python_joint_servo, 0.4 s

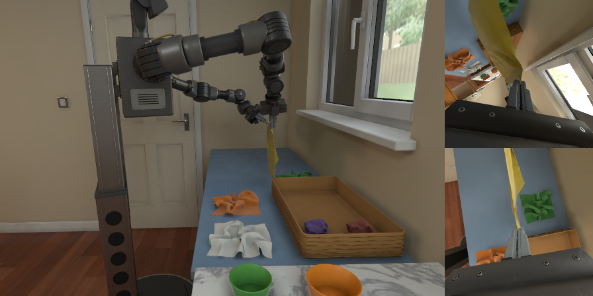R joints 104 24 -116 97 -43 4 94, 600 -89 1120, 23 38 -90, 94 -33 10, 1. L joints 69 27 -66 41 -61 49 155, 683 156 1112, 11 -96 -26, 69 -12 72, 2. Torso joints 895. Base. Camera -39 -1182 1299, 33 92 -22, 94 -34 -2
right.servo_j([1.818, 0.415, -2.027, 1.693, -0.747, 0.063, 1.636])
right.gripper.move(0.001)
left.servo_j([1.204, 0.464, -1.151, 0.715, -1.060, 0.852, 2.697])
left.gripper.move(0.002)
torso.move(0.895)
base.move(0.000, 0.000, 0.000)

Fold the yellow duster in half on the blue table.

right.servo_j([1.761, 0.413, -2.032, 1.754, -0.726, -0.046, 1.652])
right.gripper.move(0.000)
left.servo_j([1.121, 0.501, -1.097, 0.785, -1.063, 0.802, 2.672])
left.gripper.move(0.000)
base.move(0.000, 0.000, -0.001)
